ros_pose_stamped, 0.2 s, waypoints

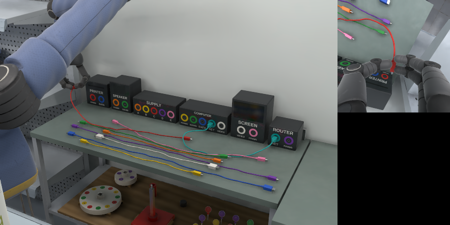R 647 283 135, -2 -1 -100, -50 86 0, 3, tips 0 -15 159, 15 10 160, -15 12 161. Base. Camera -396 -1181 824, 68 60 -42, 65 -76 -2
pose: {position: {x: 0.6473, y: 0.2827, z: 0.1352}, orientation: {x: 0.261, y: -0.965, z: 0.003, w: 0.010}}
gripper: {position: 0.0034}
thumb: {thumb_x: 0.0000, thumb_y: -0.0152, thumb_z: 0.1588}
index: {index_x: 0.0152, index_y: 0.0096, index_z: 0.1600}
middle: {middle_x: -0.0152, middle_y: 0.0118, middle_z: 0.1606}
base: {forward: 0.0000, left: 0.0000, turn_left: 0.000}

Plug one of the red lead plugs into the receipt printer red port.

pose: {position: {x: 0.6842, y: 0.3012, z: 0.0652}, orientation: {x: 0.143, y: -0.989, z: 0.001, w: 0.023}}
gripper: {position: 0.0000}
thumb: {thumb_x: 0.0000, thumb_y: 0.0071, thumb_z: 0.1424}
index: {index_x: 0.0152, index_y: -0.0078, index_z: 0.1486}
middle: {middle_x: -0.0152, middle_y: -0.0092, middle_z: 0.1482}
base: {forward: 0.0001, left: 0.0001, turn_left: 0.001}
